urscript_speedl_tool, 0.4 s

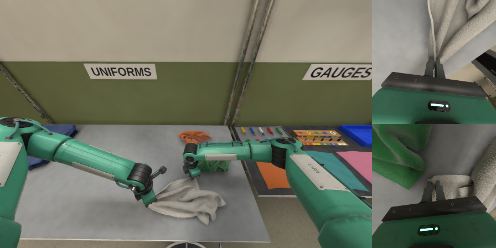R 33 692 348, 4 100 -8, 41 -9 -91, 10. L -164 633 217, 0 100 0, 54 0 -84, 5. Base. Head 0 40. Camera 1506, 0 64 76, 100 0 0

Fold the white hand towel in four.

speedl(in_tool([0.000, 0.004, 0.000, 0.00, 0.01, 0.00]), a=5) # right
rq_move(242) # right
speedl(in_tool([0.000, 0.000, 0.000, 0.00, 0.00, 0.00]), a=5) # left
rq_move(255) # left
set_base([0.000, 0.000, 0.000])
set_head([0.00, 0.00])
